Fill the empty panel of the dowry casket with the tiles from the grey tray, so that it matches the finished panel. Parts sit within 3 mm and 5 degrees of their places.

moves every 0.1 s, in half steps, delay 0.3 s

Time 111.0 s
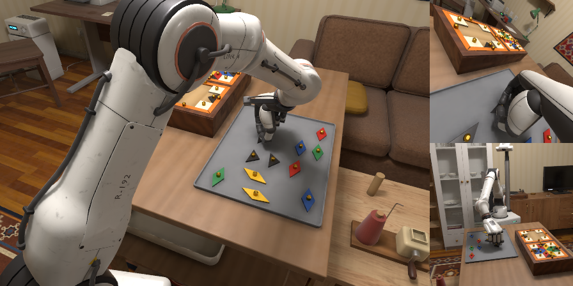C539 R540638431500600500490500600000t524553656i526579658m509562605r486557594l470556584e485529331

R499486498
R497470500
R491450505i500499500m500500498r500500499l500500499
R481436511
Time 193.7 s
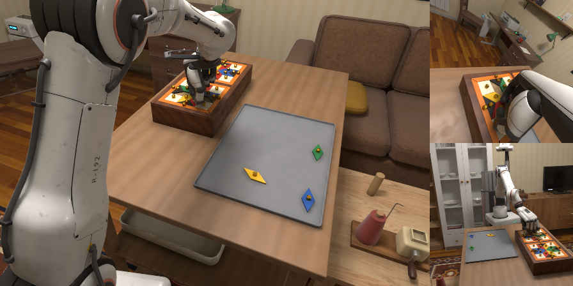C539 R485620456500600500474500596005t524548655i525586657m509562604r486558593l470556584e465524335

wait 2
R500488497
R505476493
R516466479500502500500
R530466461500504500500
R548476442500504500500
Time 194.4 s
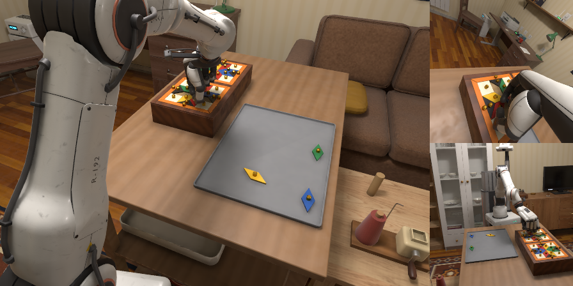C539 R486619456500600500474500596004t524548655i525586657m509562605r486557594l470556584e465524334

R559490427500506500500
R565502419500506500500
R565508419497506500500
R564514420497508500500
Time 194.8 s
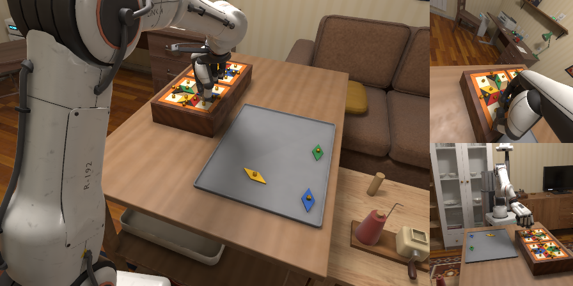C539 R494613447500600501476499597004t524548655i525586657m509562605r486557594l470556584e465520328

R564518420497508500500
R564518420497506500500
R564520423497506500500
R565520422497506500500
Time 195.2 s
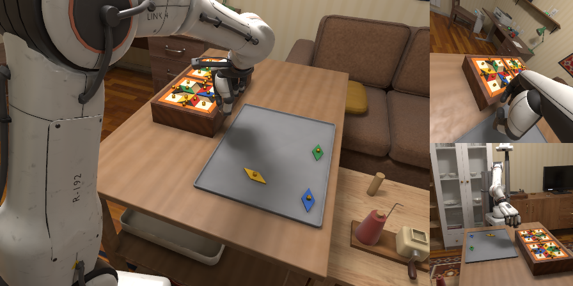C539 R508614430500600501482499598004t524548655i525586657m509562605r486557594l470556584e465517318

R565522419497506500500
R562524422499508498500
R562524425499508498500
R562526422497506500500
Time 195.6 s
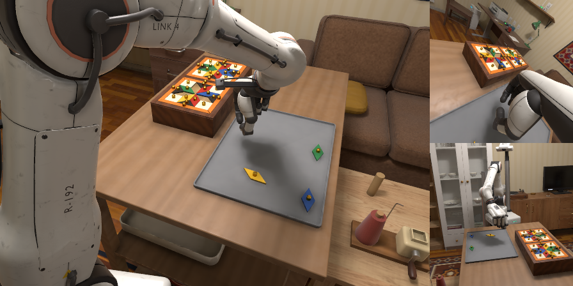C539 R523618413500600501487499599004t524548655i525586657m509562605r486557594l470556584e467516313

R562526425497506500500
R562526425497506500500
R561526423497506500500
R562528422499508498500
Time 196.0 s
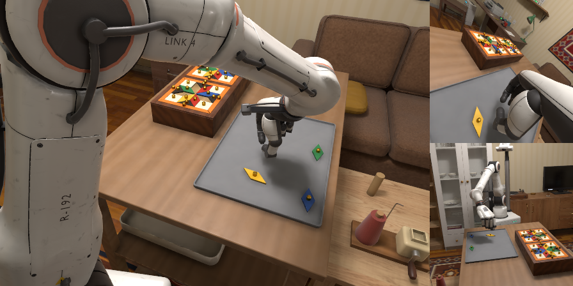C539 R537623397500600501492499600004t524548655i525586657m509562605r486557594l470556584e470515309

R560528426499508498500
R554528434497506500500
R544524447497506500500
R532520460
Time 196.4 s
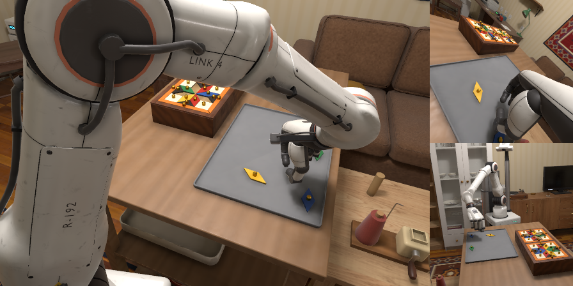C539 R551629380500600501498499600004t524548655i525586657m509562605r486557594l470556584e475517307

R521514472499502498500
R511510485
R505508493
hold
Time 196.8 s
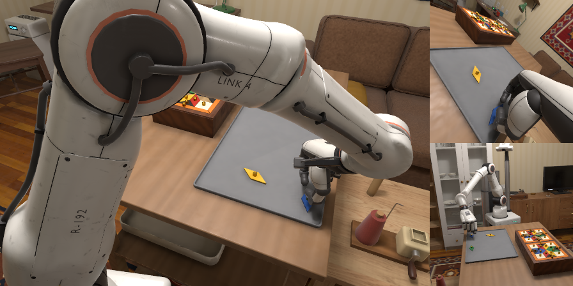C539 R560633370500600501501499600004t524548655i525586657m509562605r486557594l470556584e482519305

hold
hold
hold
hold
R497502500
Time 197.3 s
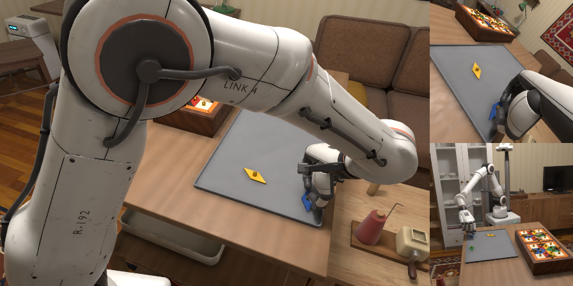C539 R561634368500600500501500600004t524548655i525586657m509562605r486557594l470556584e483519305

hold
R498502501
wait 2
R497506500
R497512500
R497516500
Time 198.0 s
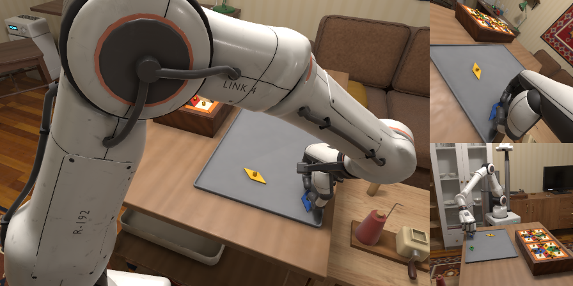C539 R561635368500600500501500600004t524548655i525586657m509562605r486557594l470556584e483519305

R499516498t500503500i500497500
R499512498t500505500i500494500
R500508500
R498504501t500503500i501494500
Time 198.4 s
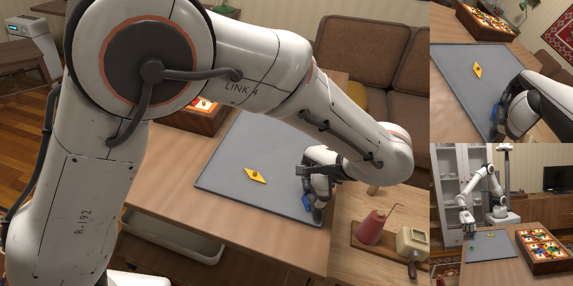C539 R561636368500600500501500600004t524548655i525586657m509562605r486557594l470556584e484520305

Rt500503500i501494500
Rt500499500i500499499
Rt500500499i500499498m500500498r500500498l500500499
Rm500500497r499501497l500500497
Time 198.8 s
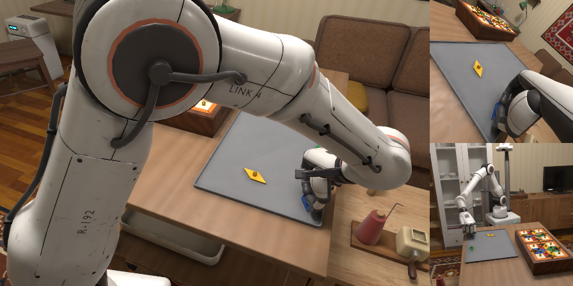C539 R561638369500600500501500600000t524553655i526580657m509562605r486557594l470556584e485520306

Rt500503499i500497499m500500496r499501497
R499500498r500501497l500500498
R499488498m500500498
R497474503t501503499l501500499
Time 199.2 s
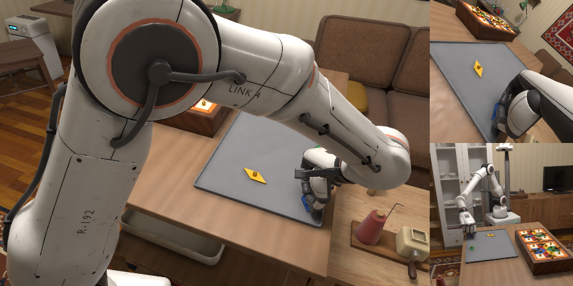C539 R561638369500600500501500600000t524552655i526579657m509562603r486557592l470556583e485520306

R490456513
R481446527
R466444547500494500500
R450452565500488500500
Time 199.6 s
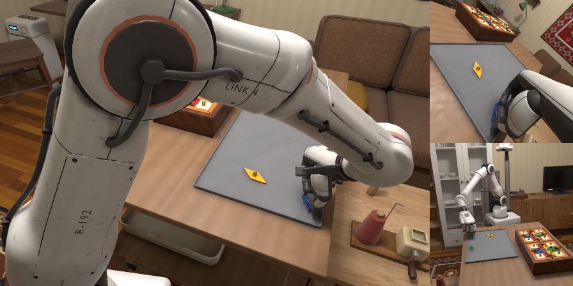C539 R561635369500600500501500600000t524552655i526579657m509562601r486558589l470556581e483519305

R442462574500480500500
R443468579500474500500
R440476581501470502500
R440482581501470502500
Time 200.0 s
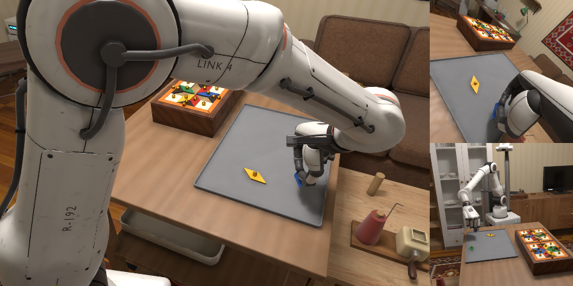C539 R554624378500600500497500600000t524552655i526579657m509562600r486558589l470556581e476517305

R439484583501472502500
R442484580501472502500
R440486581501470502500
R440490581501472502500
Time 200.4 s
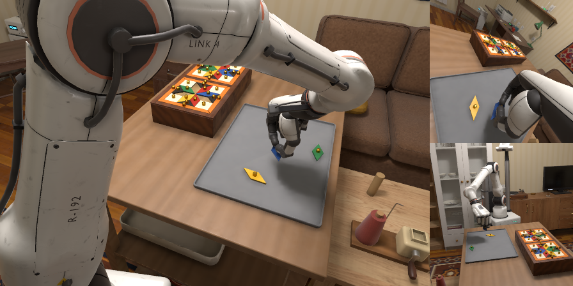C539 R541618395501600500476501597000t524552655i526579657m509562600r486558589l470556581e475517310

R438492581501472502500
R439492580501472502500
R440492581503472500500
R440494581503472500500
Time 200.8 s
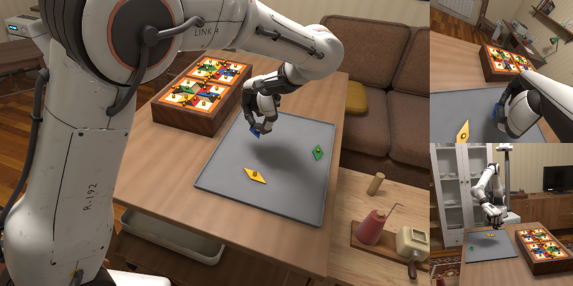C539 R528614413501600499456501590000t524552655i526579657m509562600r486558589l470556581e476520319

R440496581501470502500
R440498581501470502500
R439500580501472502500
R441502579503474503500
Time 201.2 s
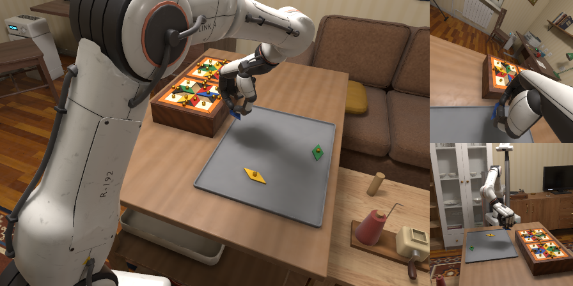C539 R514612431501600499437502578000t524552655i526579657m509562600r486558589l470556581e477525330

R447504571504474502500
R457508557503478500500
R469510541503484500500
R479512528501488502500
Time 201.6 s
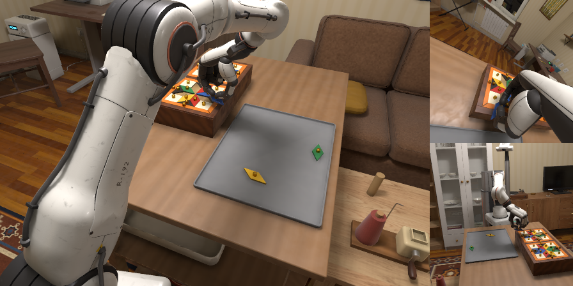C539 R501612449500600499422501562000t524552655i526579657m509562600r486558589l470556581e479535345

R492510512
R497508503
hold
hold
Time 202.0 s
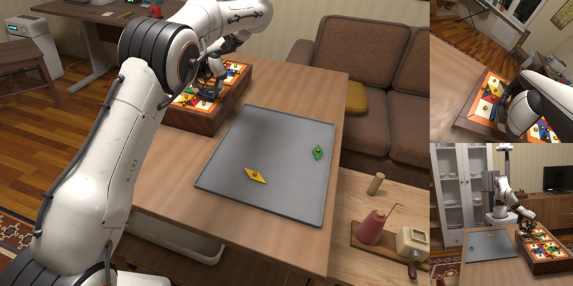C539 R493614459501600499414501551000t524552655i526579657m509562600r486558589l470556581e479544354

R500502497
hold
hold
hold
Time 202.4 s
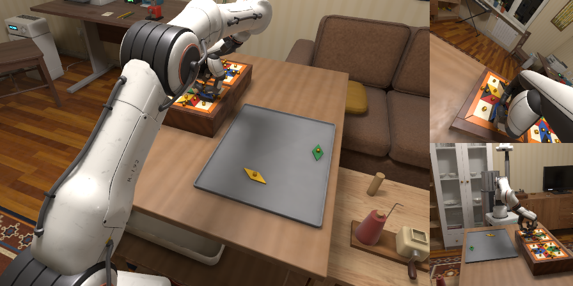C539 R493615459500600500414500550000t524552655i526579657m509562600r486558589l470556581e479545355

hold
hold
R500500497
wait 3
R499504498494496492500
R497510500487494485500
R494514502487496485500
R498514501491498489500
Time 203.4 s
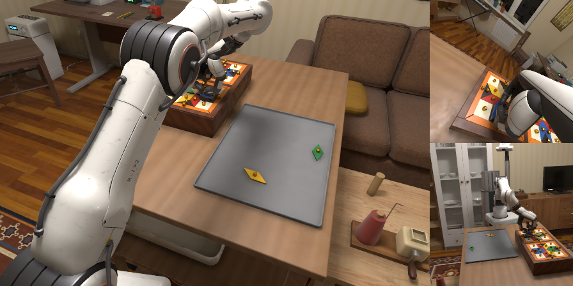C539 R493615459500600500414500550000t524552655i526579657m509562600r486558589l470556581e479545355

R499512498495500494500
R497510500
R496506501
R494502502
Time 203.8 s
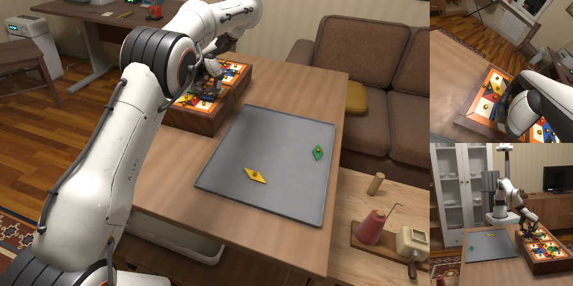C539 R493617459510599492413513547000t524552655i526579657m509562600r486558589l470556581e478548359

R493502501
R494502500501500502500
R499504498505500506500
R502506496511500509500
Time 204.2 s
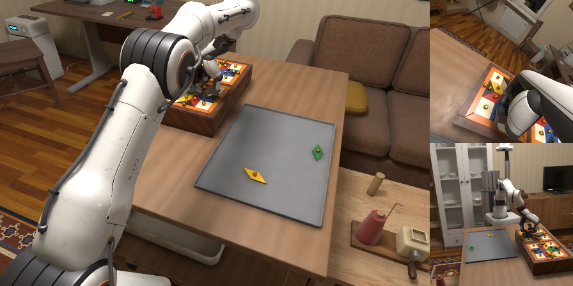C539 R493618460511599491413514547000t524552655i526579657m509562600r486558589l470556581e477549360

R503506495512500511500
R502504493512500511500
R505504493
R505502493t500502499i500498500m500500499
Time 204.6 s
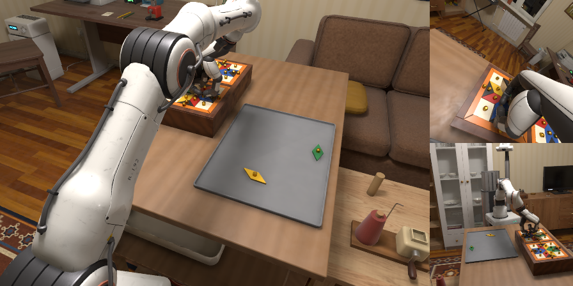C539 R492619460507600494413509548000t524552655i526579657m509562600r486558589l470556581e478548358

R502502496t500501500i500499500m500500499
Rt500499500i500501500m500500501
Rt500498500m500500501
Rt500497500i500503500
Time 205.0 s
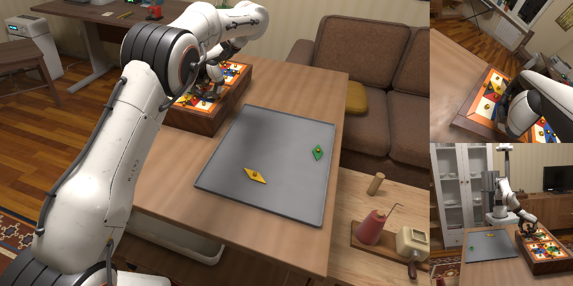C539 R493620459502600500412502548000t524552655i526579657m509562600r486558589l470556581e479546356

Rt500495500i499507500m500500501r500500502l500500501
Rt500498499i499506499m500500503r500500503l500500502
Rm499500503l500500503
Rm499500503r500499502
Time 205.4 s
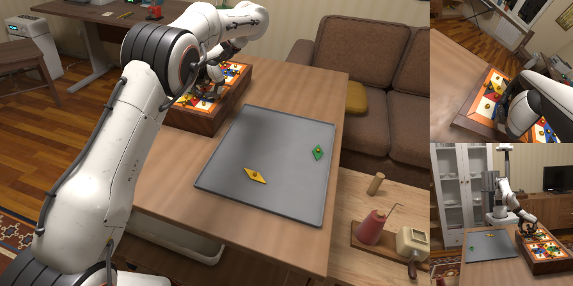C539 R493620459502600499412502548000t524550655i526580657m509562601r486558589l470556581e479546356

Rr500499502l500500502
hold
Rm500500501
hold
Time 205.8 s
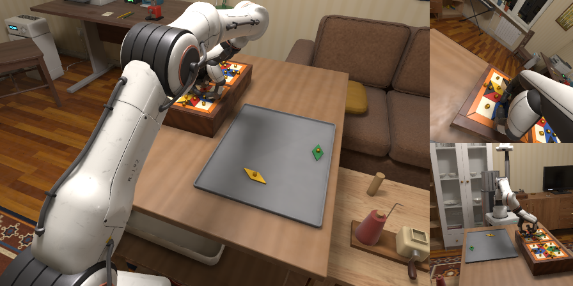C539 R493620459502600499412502548005t524548654i525586657m509562605r486557593l470556584e479546356

hold
R500488497
R500474494
R507456484
R516452466
R530464439501502502500
R540490417i500499500
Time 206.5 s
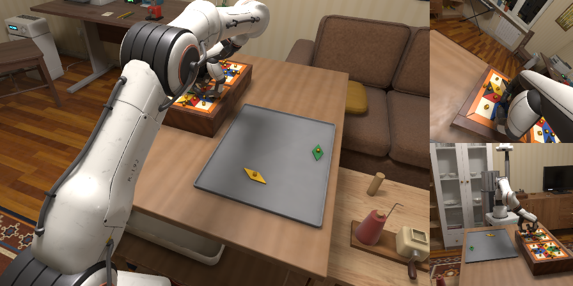C539 R493617459502600499412502548005t524548654i525586657m509561605r486557593l469556585e479545355

R543508409498502501500
R545520405
R545526407498502501500
R543530409
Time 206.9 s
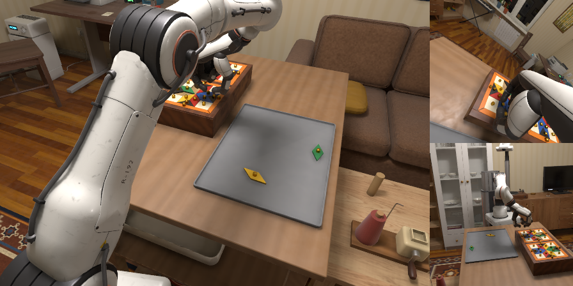C539 R499610447502600501413501549005t524548654i525586657m509561605r486557593l469556585e479536346

R542534410
R543538409496502501500
R543540412
R542540413498502501500
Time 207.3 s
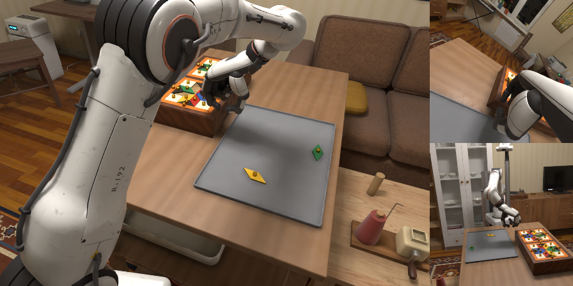C539 R509615428501600501413501550005t524548654i525586657m509561605r486557593l469556585e480528335

R542542413
R542542413
R535540424497500500500
R528536437497502500500
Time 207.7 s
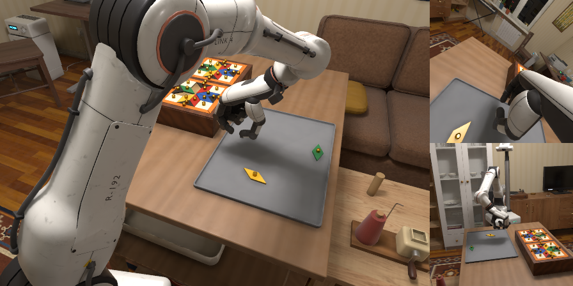C539 R519623409500600501414500551005t524548654i525586657m509561605r486557593l469556585e482525327

R521530454
R516522469
R507514484
R502510493
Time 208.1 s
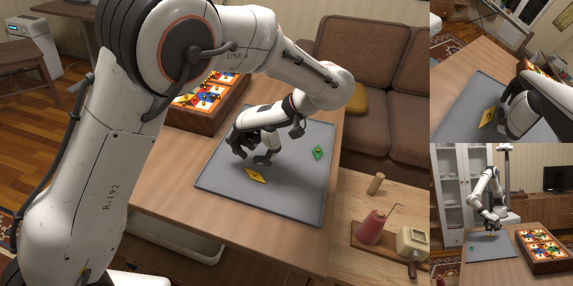C539 R527631393500600501415500552005t524548654i525586657m509561605r486557593l469556585e485524322

hold
hold
R499500498500500500500
hold
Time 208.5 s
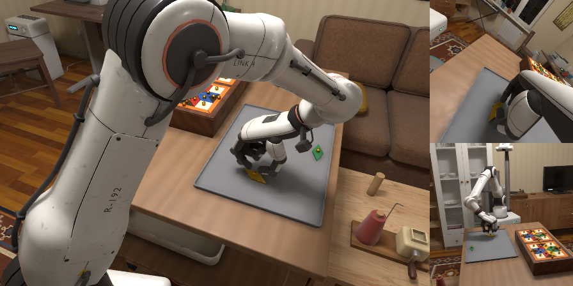C539 R529634389500600500415500552005t524548654i525586657m509561605r486557593l469556585e487525321

hold
R499508498
R499512498
R497516500
R497514500t500502500i500497500
R499512498t500505500i501495500
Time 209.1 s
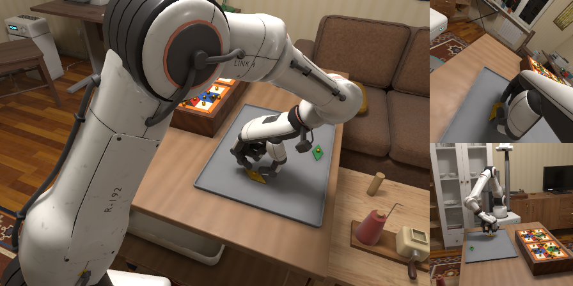C539 R529635388500600500415500552005t524548654i525586657m509561605r486557593l469556585e487525321

R499506498i501495500
R499504498t500504500i501495500
Rt500503500i500495500
Rt500503500i500495500
